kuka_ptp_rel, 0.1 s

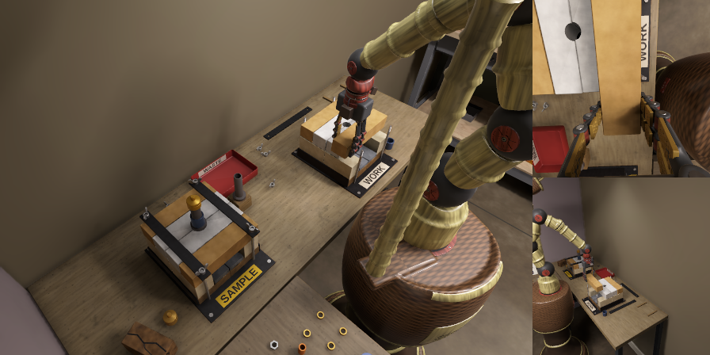R joints -8 -20 37 122 1 41 -106, 362 48 197, 0 1 -100, -92 -39 0, 56. Torso joints 276. Base. Camera -327 612 981, 62 -26 -74, -39 -92 0

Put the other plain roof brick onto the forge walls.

PTP_REL {A1 0.15, A2 -0.34, A3 0.21, A4 0.53, A5 -0.07, A6 -0.40, A7 -0.33}
GRIP(44.4)
